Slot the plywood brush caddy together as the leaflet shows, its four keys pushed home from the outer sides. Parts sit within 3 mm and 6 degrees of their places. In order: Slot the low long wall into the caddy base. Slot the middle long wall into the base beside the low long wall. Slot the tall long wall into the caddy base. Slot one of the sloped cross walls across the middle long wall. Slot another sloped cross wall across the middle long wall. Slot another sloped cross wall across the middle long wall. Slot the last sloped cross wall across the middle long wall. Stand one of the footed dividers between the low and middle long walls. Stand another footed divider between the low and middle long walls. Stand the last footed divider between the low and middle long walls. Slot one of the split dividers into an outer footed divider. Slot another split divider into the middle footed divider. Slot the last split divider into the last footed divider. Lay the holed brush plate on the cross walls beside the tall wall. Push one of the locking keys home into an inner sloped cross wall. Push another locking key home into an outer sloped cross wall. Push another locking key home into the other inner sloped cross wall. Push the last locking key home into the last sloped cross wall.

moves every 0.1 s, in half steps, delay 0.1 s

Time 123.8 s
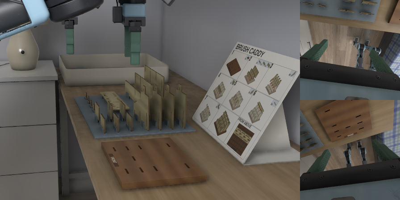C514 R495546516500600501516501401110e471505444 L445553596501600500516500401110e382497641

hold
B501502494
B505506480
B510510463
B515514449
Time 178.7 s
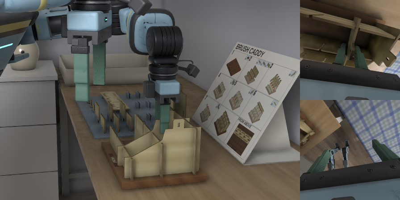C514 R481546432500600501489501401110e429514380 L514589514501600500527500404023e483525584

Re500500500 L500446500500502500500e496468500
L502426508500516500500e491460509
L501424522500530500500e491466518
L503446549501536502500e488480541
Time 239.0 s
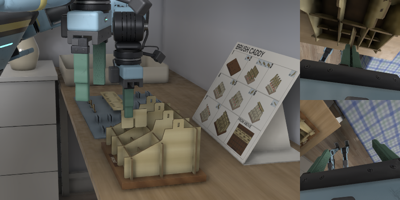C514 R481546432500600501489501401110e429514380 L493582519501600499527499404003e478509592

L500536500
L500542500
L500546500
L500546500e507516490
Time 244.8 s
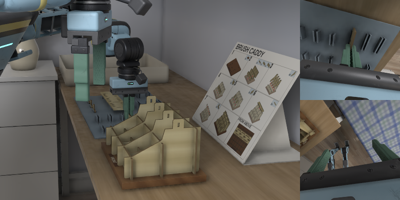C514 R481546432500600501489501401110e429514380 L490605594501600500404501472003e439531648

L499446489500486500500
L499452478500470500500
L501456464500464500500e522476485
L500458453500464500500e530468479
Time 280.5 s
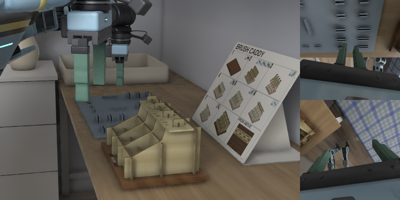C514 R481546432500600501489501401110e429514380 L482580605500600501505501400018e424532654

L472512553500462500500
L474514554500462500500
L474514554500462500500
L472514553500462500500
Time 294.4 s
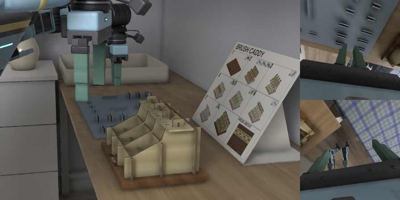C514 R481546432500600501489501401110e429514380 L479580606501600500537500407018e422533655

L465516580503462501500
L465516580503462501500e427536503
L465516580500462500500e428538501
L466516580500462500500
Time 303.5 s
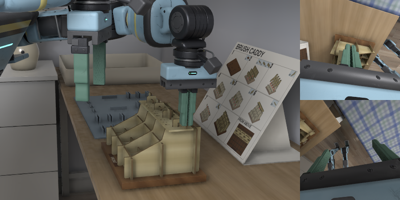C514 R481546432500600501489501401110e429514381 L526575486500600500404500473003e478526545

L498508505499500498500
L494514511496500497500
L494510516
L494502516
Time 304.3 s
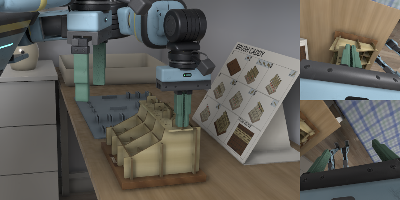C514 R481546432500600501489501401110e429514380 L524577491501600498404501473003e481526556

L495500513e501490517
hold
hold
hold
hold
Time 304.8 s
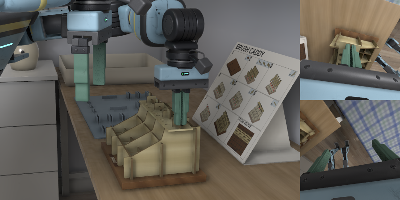C514 R481546432500600501489501401110e429514380 L524577493501600498404501473003e482525559

L500500500500500500515
hold
hold
hold
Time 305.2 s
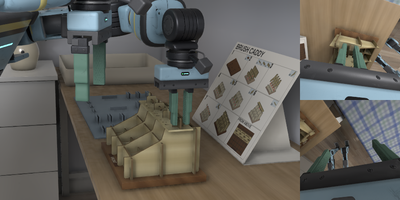C514 R481546432500600501489501401110e429514380 L524577494501600498404501473018e482525559

L500496500
L500474500
L499448503500500500540
L496430515500500500540
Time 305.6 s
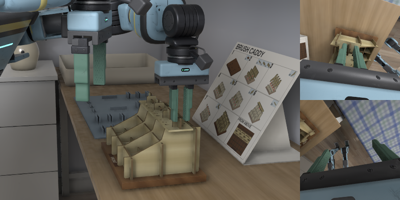C514 R482546432500600501489501401110e429514380 L524574494501600498404501473018e482524559

L489428534500500500540
L483442559500500500535
L479460578e498474587
L476470586e494480596
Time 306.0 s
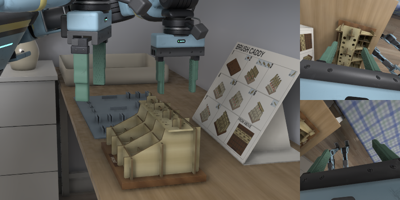C514 R481546432500600501489501401110e429514380 L521560503502600498404501473070e482517567

L474472587e489482591
L474472587e484484589
L474474587e480486584
L475472589
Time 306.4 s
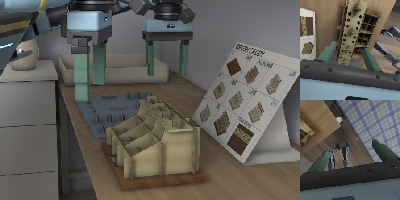C514 R481546432500600501489501401110e429514380 L516554522502600498404501473070e480513587

L476474586
L480478567
L485486549
L494492525
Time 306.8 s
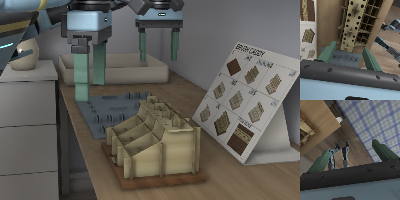C514 R481546432500600501489501401110e429514380 L511549539502600498404501473070e474511606

hold
L500500500
hold
hold
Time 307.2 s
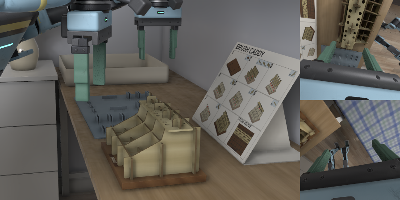C514 R481546432500600501489501401110e429514380 L511548540501600498404501473070e473511607

hold
hold
hold
hold
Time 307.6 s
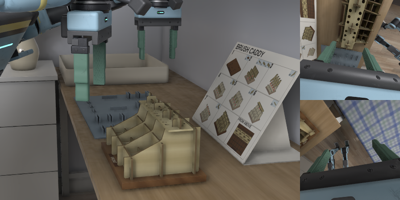C514 R481546432500600501489501401110e429514381 L511548540501600498404501473070e473511607

hold
hold
hold
hold
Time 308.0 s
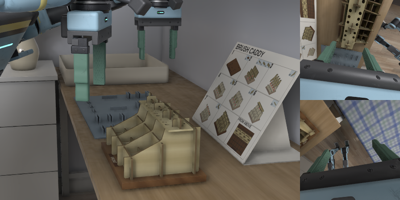C514 R481546432500600501489501401110e429514381 L511548540501600498404501473070e473511607

done
